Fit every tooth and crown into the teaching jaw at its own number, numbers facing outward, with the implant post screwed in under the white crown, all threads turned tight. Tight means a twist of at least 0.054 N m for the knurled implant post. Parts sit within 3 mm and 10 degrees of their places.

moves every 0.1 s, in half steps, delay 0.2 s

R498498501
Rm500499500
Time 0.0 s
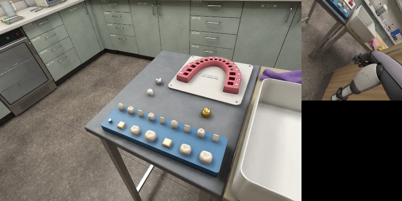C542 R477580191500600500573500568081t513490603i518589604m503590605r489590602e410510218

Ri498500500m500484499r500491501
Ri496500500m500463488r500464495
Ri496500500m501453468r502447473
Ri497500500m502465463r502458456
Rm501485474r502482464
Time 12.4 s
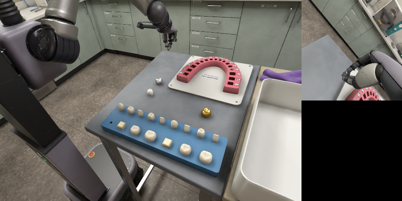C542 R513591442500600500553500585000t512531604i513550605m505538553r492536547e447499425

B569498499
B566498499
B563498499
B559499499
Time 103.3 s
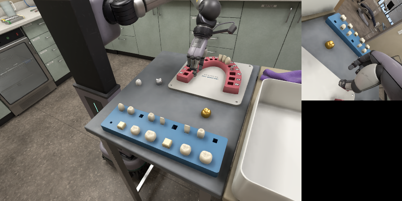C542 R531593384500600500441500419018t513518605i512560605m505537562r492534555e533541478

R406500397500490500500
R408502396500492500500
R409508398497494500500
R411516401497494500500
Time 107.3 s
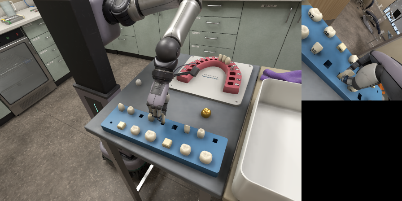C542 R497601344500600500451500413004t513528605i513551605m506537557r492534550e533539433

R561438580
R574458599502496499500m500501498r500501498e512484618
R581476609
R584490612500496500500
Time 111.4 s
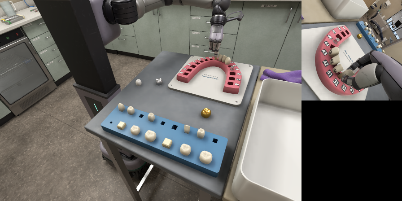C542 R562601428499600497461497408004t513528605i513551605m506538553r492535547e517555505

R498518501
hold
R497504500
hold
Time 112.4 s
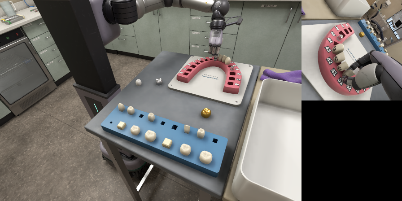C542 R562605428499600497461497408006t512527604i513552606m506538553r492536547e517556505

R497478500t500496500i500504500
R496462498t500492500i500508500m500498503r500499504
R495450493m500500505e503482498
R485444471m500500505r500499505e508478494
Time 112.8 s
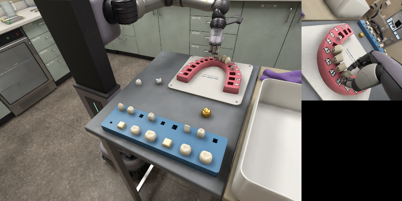C542 R562603428499600497461497408011t512523605i513556606m506538553r492535547e517555505

R471448445i500501500m500500505r500500505e516478484
R456460416m500499504e527476472
R445474397500502500500m500499504e536476458
R439486384r500500501e544482445
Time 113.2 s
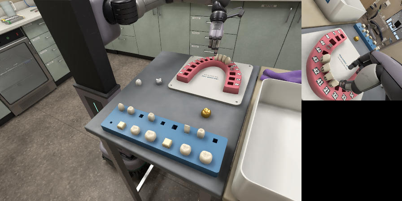C542 R559595423499600497461497408019t512517605i513561606m506537559r492534554e518552504

R435492379500504500500
R437496378500504500500
R437498378500506500500
R437498378500506500500e547484406
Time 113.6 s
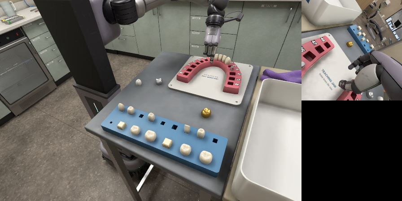C542 R550593403499600498459498409019t512517605i513561606m506536562r492534555e524548496

R434498378502506499500
R434498378502506499500
R435500379502506499500
R437498378499506498500
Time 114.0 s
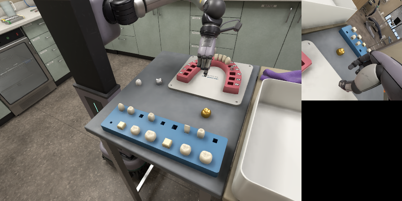C542 R539593383499600499456499410019t512517605i513561606m506536563r492534555e532544481

R437498378499506498500e515500382
R437498378499506498500
R435502379
R436506381500504500500
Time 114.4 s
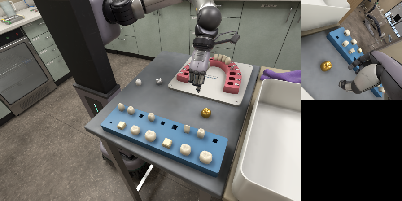C542 R529593362500600500453500412019t512517605i513561606m506536563r492534555e537541461

R440516386
R447534400
R458550422
R472560453
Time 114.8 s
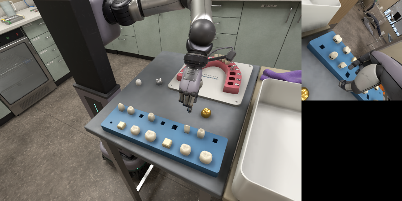C542 R519594342500600500451500413019t512517605i513561606m506536563r492534555e536543440

R488560479
R497548495
R498534501
R500520503
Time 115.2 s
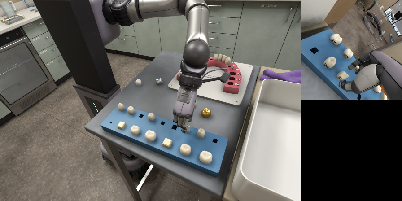C542 R515604334500600500451500413019t512517605i513561606m506536563r492534555e532547429

hold
hold
hold
hold
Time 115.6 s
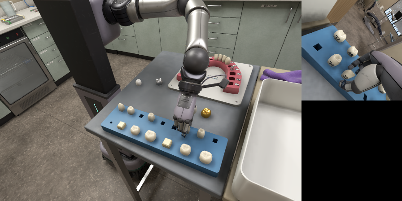C542 R515608333500600500451500413019t512517605i513561606m506536563r492534555e532547428

hold
hold
R501496504
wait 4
R497500502502502499500t501505500i500494500
hold
Rt500505500i500494500
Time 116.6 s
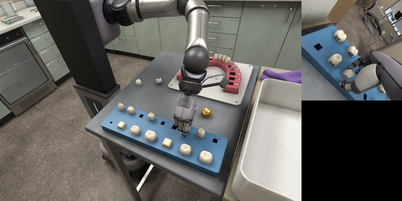C542 R515608334500600500451500413019t512517605i513561606m506536563r492534555e532547428

Rt500504500i500494500
Rt499504500i500494500
R500500503t500504500i501493500
Rt500501500i501496500
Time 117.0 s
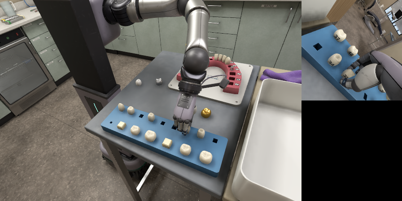C542 R515608334500600501450501413010t513523605i513554606m506536563r492534555e532547428

Rt501504499i501494498m499500499
R500500503t501509497i501490496m500500498r500500498
R500498503t501512496i502488495m500500497
R500490503m500500497r500500497
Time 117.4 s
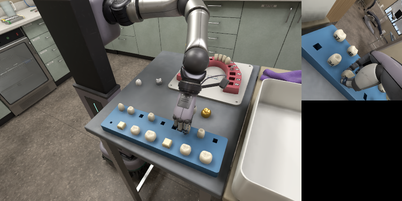C542 R514608334500600501450501413007t513524605i513551606m505536562r492534555e532547428

R500478503m500500497
R500460503t501510497m500500497r500500498
R500444507r500500498
R504428517m500500497r500500498
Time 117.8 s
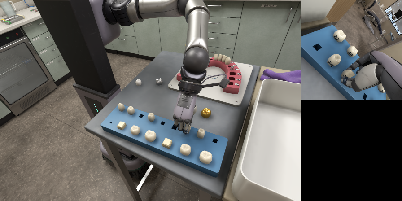C542 R515607334500600501450501413005t513525604i514550605m505536559r492534552e532547428

R513418532500496500500
R526422562500494500500m500500497r500500498
R539436590500492500500
R549458612500490500500
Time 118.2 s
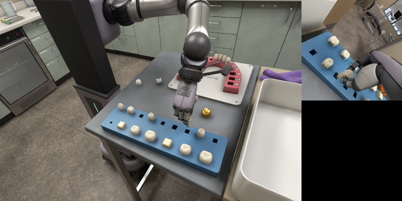C542 R515597336500600501451501413006t513525604i514550605m505536555r492534550e533546431

R553476624500488500500m500501499r500501499
R553488629500484500500
R555496630500482500500
R553498629501478502500r500501499e485494632
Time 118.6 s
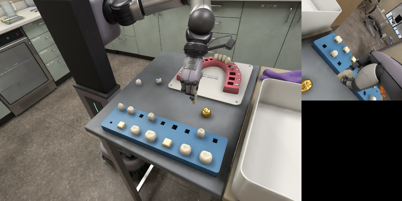C542 R523588352500600500456500410006t513525604i514550605m506537553r492534548e537541448

R555498627501476502500e476500626
R555498627501474502500e467502623
R555498627500474500500e457504620
R553500629500476500500e449508616
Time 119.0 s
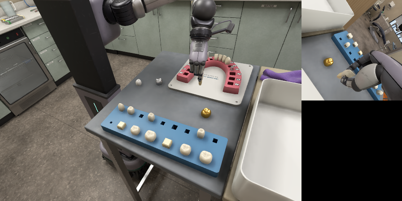C542 R532588373500600500467500406006t513525604i514550605m506537553r492535547e535540471

R553500629500478500500e442510609
R555500627501480502500e440516598
R555500627503482500500e437520588
R554500626502486499500e436524579
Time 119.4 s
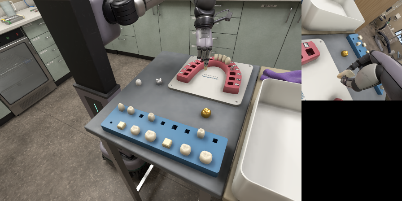C542 R542588395500600499480499402006t513525604i514550605m506537553r492536547e527541491

R553504624502490499500e439528567
R549510615500492500500e444530556
R543520599t502511497r499501500e457532540
R528534568
